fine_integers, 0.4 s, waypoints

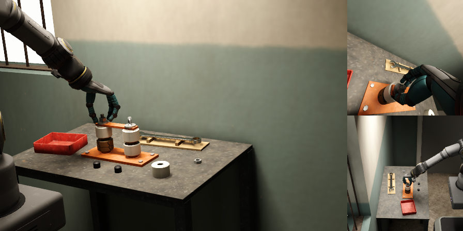R 504 45 906, -1 1 -100, 83 -56 -1, 26, tips 13 20 105, 20 59 106, 5 59 105. Base. Camera -609 -860 1319, 82 50 -28, 51 -86 -6
50424,4546,90565,-27612,-14686,32,2589,1252,2024,10464,1995,5881,10560,538,5866,10514,0,0,0

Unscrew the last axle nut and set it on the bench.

50532,4562,90723,-31398,726,-35,2593,1299,2018,10483,1994,5888,10558,537,5873,10511,-11,1,0
